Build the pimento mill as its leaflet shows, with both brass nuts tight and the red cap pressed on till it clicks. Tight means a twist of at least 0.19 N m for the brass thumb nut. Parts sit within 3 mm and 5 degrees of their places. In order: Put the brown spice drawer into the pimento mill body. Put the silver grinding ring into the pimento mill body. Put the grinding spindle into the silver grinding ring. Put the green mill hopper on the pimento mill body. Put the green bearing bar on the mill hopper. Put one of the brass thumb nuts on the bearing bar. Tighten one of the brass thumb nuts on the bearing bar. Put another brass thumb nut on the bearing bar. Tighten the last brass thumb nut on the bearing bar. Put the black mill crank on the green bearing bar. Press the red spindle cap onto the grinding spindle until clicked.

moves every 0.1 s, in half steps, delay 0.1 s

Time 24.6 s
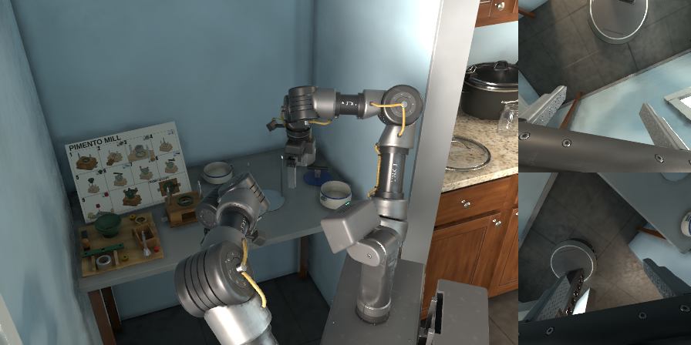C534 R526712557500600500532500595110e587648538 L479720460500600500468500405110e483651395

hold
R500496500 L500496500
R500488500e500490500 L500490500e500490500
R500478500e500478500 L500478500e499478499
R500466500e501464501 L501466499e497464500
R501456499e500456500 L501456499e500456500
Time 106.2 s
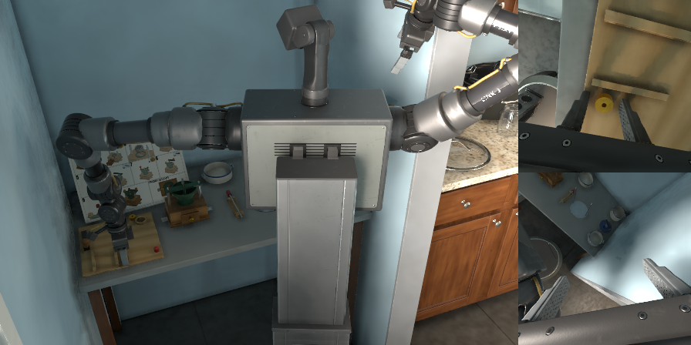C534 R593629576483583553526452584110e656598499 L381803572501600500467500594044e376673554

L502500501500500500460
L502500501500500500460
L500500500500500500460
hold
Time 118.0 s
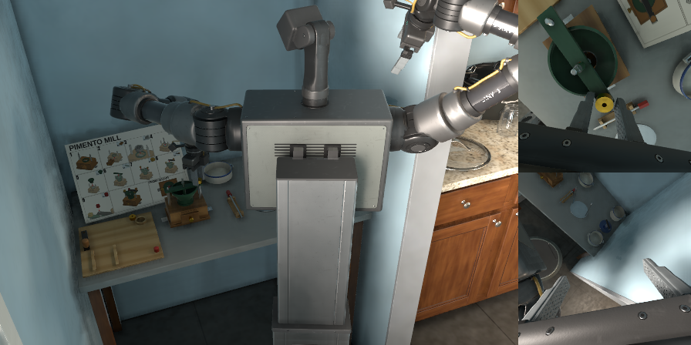C534 R593629576483583553527452584110e656598499 L440771640500600500533500595031e399674606

L500500500500380500500
L500500500500380500500
L501500498500378500500e502502501
L500500500500380500500
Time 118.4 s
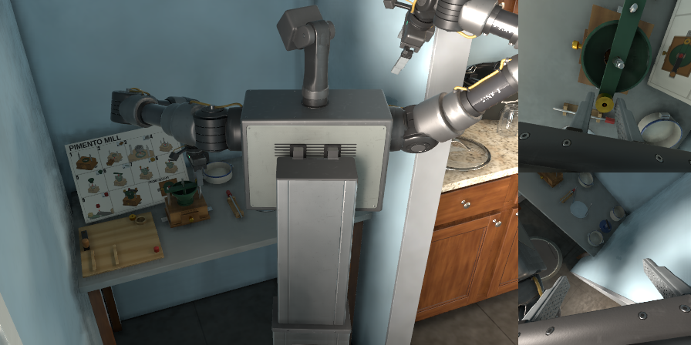C534 R593629576483583553527452584110e656598499 L440771640500600500453500588031e398676605

L500498500500388500500
L500500500498400499500
L500500500500428500469
L500500500500464500500
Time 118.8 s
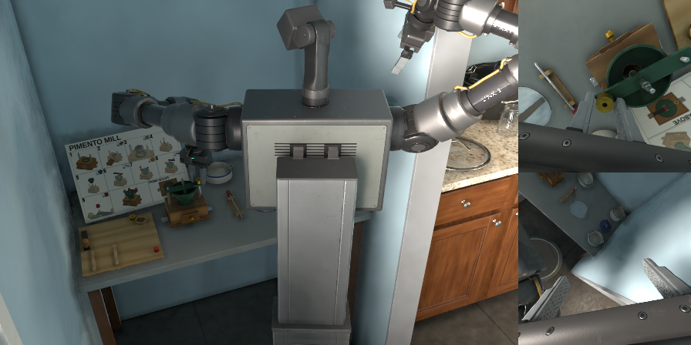C534 R593629576483583553526452584110e657598499 L440771640500600500406500534031e398677605

hold
hold
L500500500500516500500
L500500500500544500500
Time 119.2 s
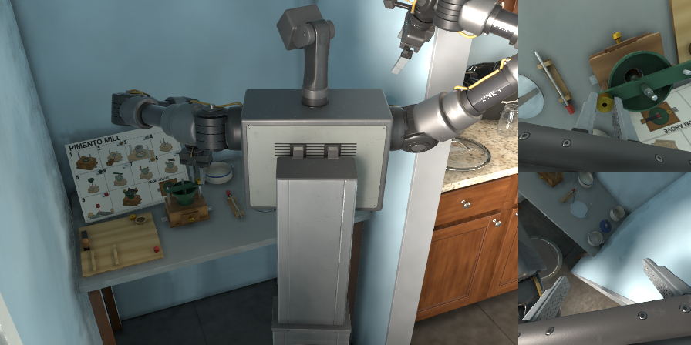C534 R593629576483583553526452584110e657598499 L440771640500600500404500528022e398678605

L500500500500574500500
L500500500500596500500e501492503
L500500500500608500500
L500500500500612500500
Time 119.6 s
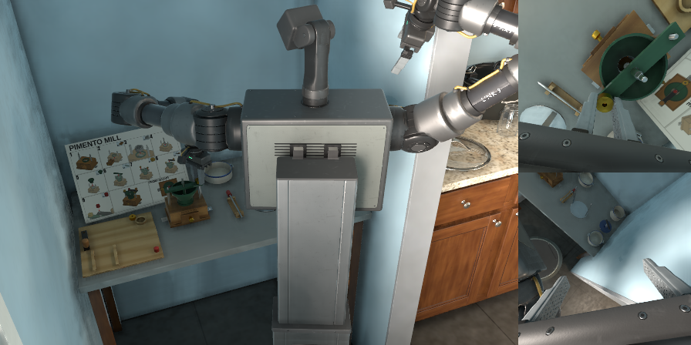C534 R593629576483583553526452584110e657598499 L440771640500600500437500577022e398677605

L500500500500612500500e503486506
L500500500500612500500
L500500500500614500500
L500500500500612500500
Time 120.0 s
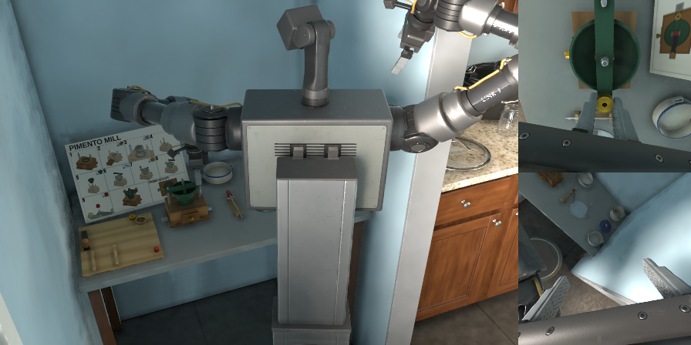C534 R593629576483583553527452584110e657598499 L440771640500600500499500600022e398675606

L500500500500612500500
L500500500500612500500
L500500500500612500500e505488507
L500500500500614500500
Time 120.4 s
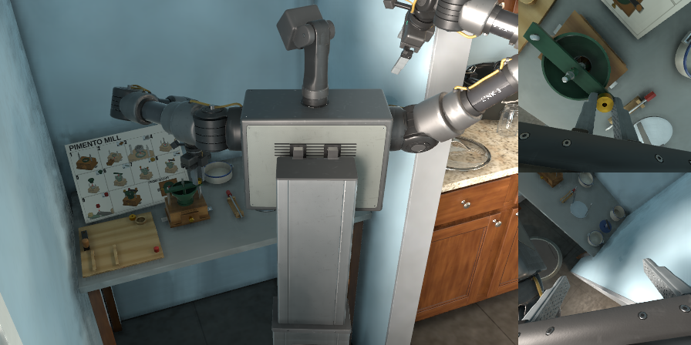C534 R593629576483583553526452584110e657598499 L440771640500600500575500566022e399673606

L500500500500614500500
L500500500500612500500
L500498500500612500500e507490508
L500498500500612500500
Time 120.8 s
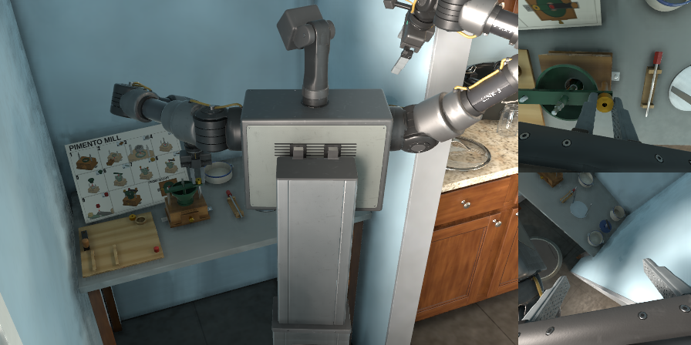C534 R593629576483583553526452584110e657598499 L440771640500600500600500495022e399671607

L500498500500612500500
L500498500500612500500
L500498500500614500500e507488508
L502498501500614500500
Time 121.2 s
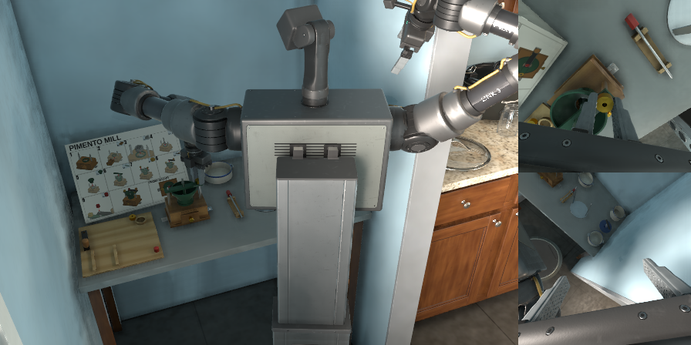C534 R593629576483583553526452584110e657598499 L440771640500600500575500434022e400670608

L502498501500612500500
L502498501500612500500e507486508
L502498501500612500500
L502498501500612500500
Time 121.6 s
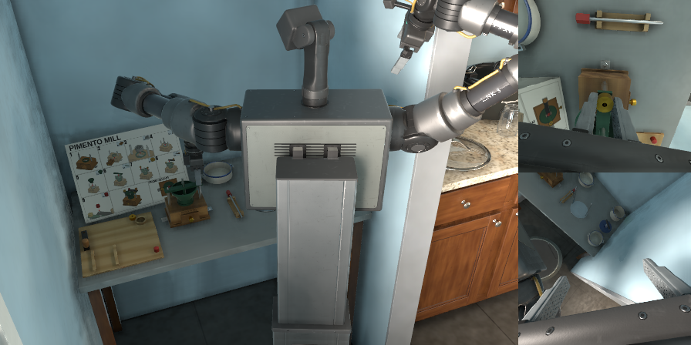C534 R592629576483583553526452584110e656598499 L440771640500600500508500400022e401668609

L500498500500606500500
L501498498500594500500
L501498498500566500500
L501498498500534500500
